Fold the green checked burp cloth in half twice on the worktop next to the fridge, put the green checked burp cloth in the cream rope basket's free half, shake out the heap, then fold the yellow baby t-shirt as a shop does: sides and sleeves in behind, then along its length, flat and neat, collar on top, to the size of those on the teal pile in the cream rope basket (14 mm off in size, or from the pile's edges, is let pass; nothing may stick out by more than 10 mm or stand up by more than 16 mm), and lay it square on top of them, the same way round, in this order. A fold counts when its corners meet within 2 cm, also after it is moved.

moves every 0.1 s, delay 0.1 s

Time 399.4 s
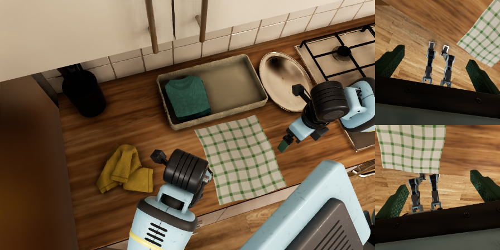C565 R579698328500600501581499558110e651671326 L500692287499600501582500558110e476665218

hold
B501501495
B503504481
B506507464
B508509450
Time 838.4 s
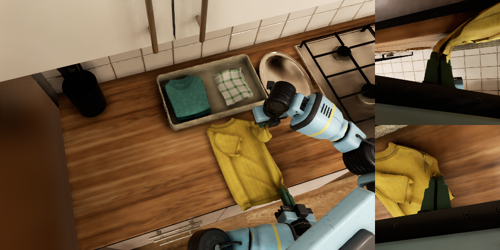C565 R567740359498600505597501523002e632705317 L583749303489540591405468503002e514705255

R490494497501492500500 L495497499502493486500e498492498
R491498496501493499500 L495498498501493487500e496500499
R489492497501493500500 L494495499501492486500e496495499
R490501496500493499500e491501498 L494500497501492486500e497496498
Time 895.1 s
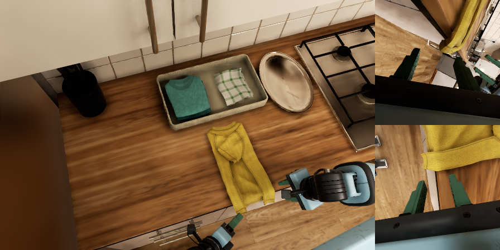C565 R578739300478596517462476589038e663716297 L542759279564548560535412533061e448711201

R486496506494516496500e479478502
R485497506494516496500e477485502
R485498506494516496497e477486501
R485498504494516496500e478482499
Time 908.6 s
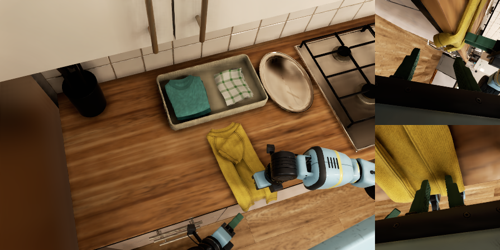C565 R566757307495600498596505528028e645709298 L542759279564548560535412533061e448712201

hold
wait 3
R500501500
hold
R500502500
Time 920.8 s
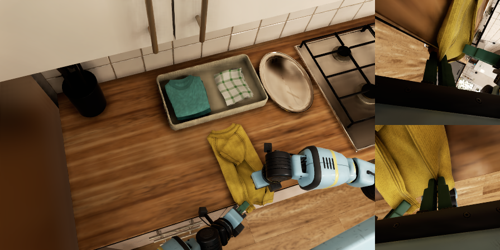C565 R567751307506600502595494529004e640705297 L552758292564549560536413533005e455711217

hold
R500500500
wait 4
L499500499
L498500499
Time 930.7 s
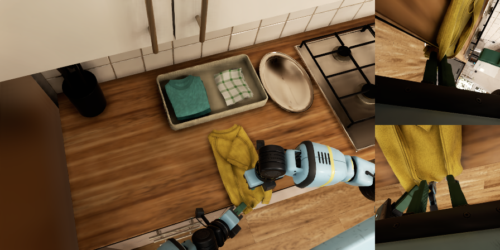C565 R560741304502600494595500532034e632694294 L549758291565548559535412533005e454710215

R517496501500496512504
R514499501503492507500
R511500501507489503500
R509500500508488501500
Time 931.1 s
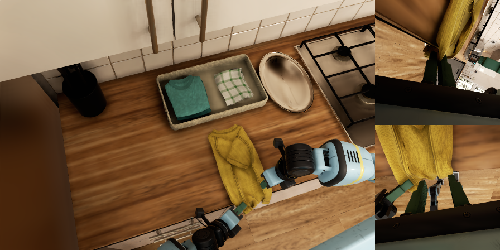C565 R567740305487599497590513541038e650696296 L549758291565548559535412533005e453710215

R510500501509487500500
R510500501509487500500
R509500501509488501503
R508500501508488501500
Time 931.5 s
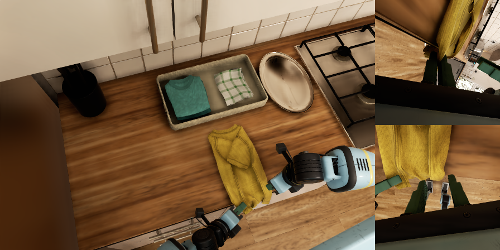C565 R572740305486599508580507559039e655696296 L549758291565548559535412533005e453710215

R507500500508488501500
R507500500509487501500
R506500500509487501500e513496497
R506499500509488501500e512496497
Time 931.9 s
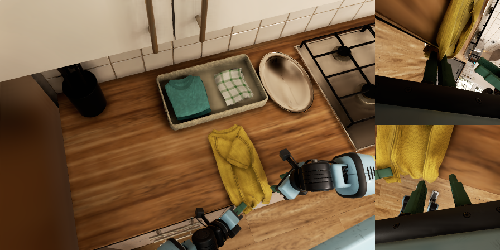C565 R575740305482597518567499574041e661696295 L549758291565548559535412533005e454710215

R506499500508488501503
R505500500508488501500
R505501500509488501500
R505500500509487501500
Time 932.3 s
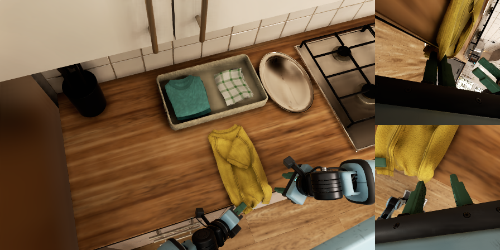C565 R577739305476593527553489584044e667696294 L549758291565548559535412533005e454710215

R505499500508487501500
R504499500508488501500
R504500500509488501503
R504500500509488501500
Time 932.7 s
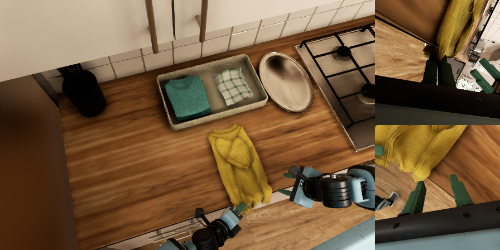C565 R579739305469589534536478591044e673697293 L549758291565548559535412533005e454710215

R505499500509488501500
R505499500509487501500
R504500500508487501500
R504500500508488501500e515502494
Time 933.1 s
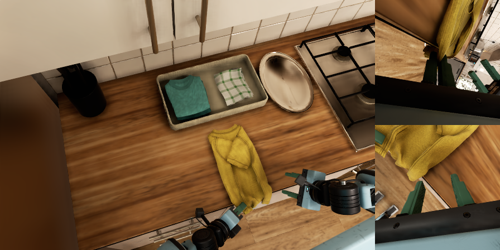C565 R581739305460583539518466592047e679699291 L549758291565548559535412533005e454710215

R504499501509488501503
R505499501509488501500
R505500500508488501500
R505500500508487501500
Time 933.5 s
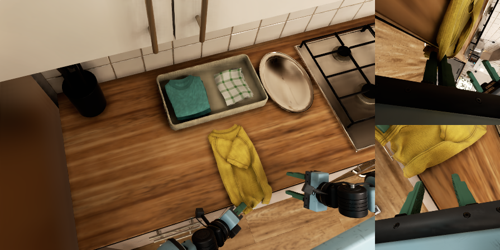C565 R583739306452577541502454589050e686701288 L549758291565548559535412533005e454710215

R505500501509487501500
R505500501509488501500
R505500500509488501503
R505500500509487501500
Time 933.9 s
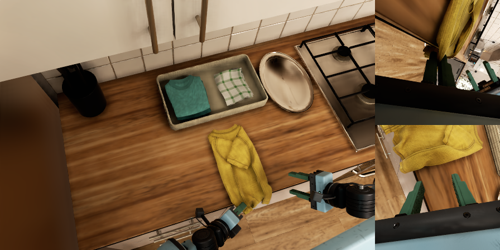C565 R585738306443571541487442581050e693704285 L549758291565548559535412533005e454710215

R505500500508487501500
R505500501508488501500
R505500500509488501500
R505501500509488501500
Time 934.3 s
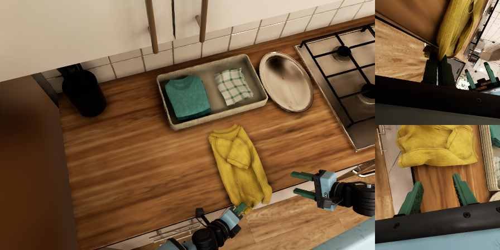C565 R588738306434565538473432568053e700707280 L549758291565548559535412533005e454710215

R505501500508487502503
R505501500508487502500
R506500500509488501500
R505501500509488501500
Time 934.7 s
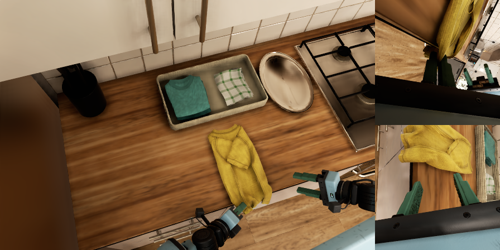C565 R590739306426558533463423552056e706709275 L549758291565548559535412533005e454710215

R505501500509487501500
R505501500509488501500
R505501500509488501503e507499492
R505502500509487501500
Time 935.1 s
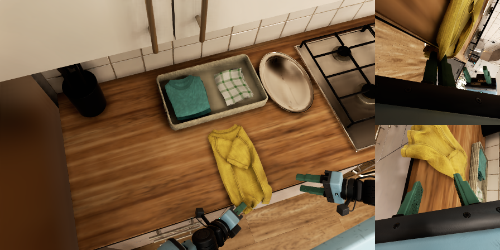C565 R592739306419553526456417534056e710711271 L549758291565548559535412533005e454710215

R505501500509487501500
R505502500508489501500
R504501500507490501500
R503501499505492500500
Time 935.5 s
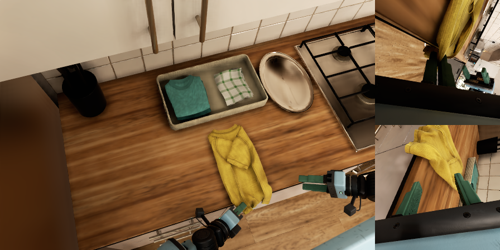C565 R594740306415549518453413515059e713711268 L549758291565548559535412533005e454710215

R502500500504495500500
hold
hold
hold
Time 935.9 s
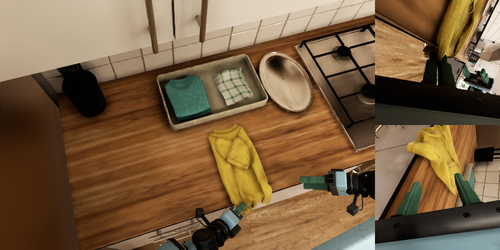C565 R595740306414548515452412508059e714712267 L549758291565548559535412533005e454710215

R498500501498503499500
R495498502495506497497
R492497503493509496500
R490497504492511495496
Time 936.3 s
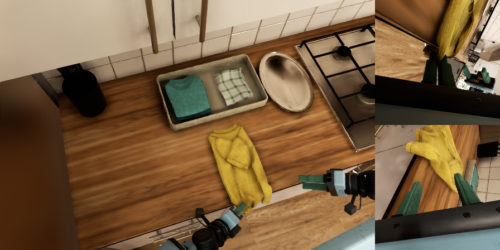C565 R593739306416551517451414515056e713711268 L549758291565548559535412533005e454710215

R490497504491513494500
R490497505491513494500e484487516
R489497505491513495500e482486516
R489498505491514495495
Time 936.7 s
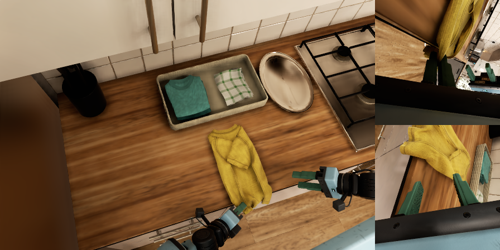C565 R589738308425561525449422535054e706707275 L549758291565548559535412533005e454710215

R489498505491514495500
R489499505491513495500
R488499505491513495500
R488499505491513494496
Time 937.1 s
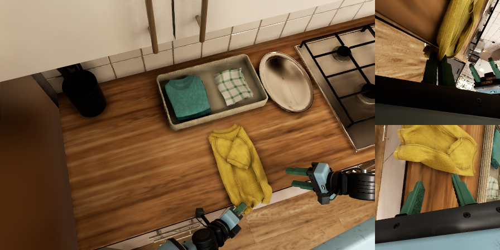C565 R584738310436570530452432556049e697702282 L549758291565548559535412533005e454710215

R488500505491513494500
R488500505491513495500
R488500505491513495500e473485510
R488501505491513495496
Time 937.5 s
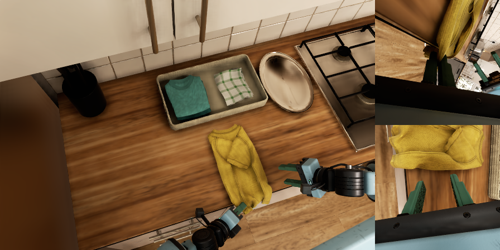C565 R579737313448579532460445573045e686697288 L549758291565548559535412533005e454710215

R487501505491513495500
R487501505491512495500
R486502505491512494500
R485502505491513494496
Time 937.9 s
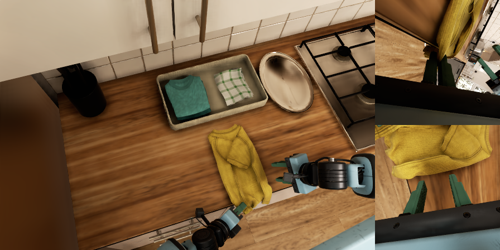C565 R573738315461587529472459587041e673692292 L549758291565548559535412533005e454710215

R484502506491513495500
R484503507491513495500
R484504507491513495500
R484504507492513495496
